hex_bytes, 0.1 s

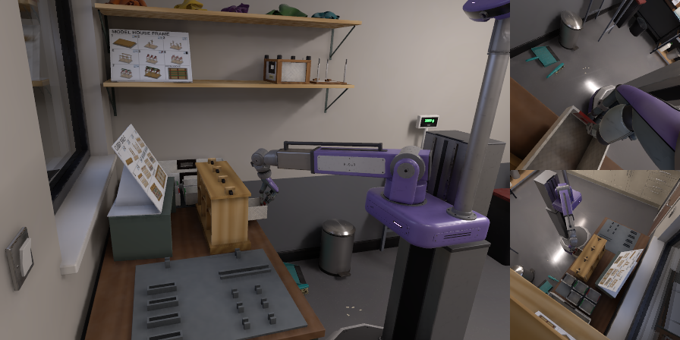R 62 651 1500, -34 93 -14, 88 37 31, 0, tips 15 40 122, 24 55 121, 7 55 123, -8 28 64, -17 31 56. Base. Camera 757, 1 31 95, 100 -3 0

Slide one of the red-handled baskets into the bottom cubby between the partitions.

81075085A823808811FFF800800800800800800800800800800800800800800800800800800
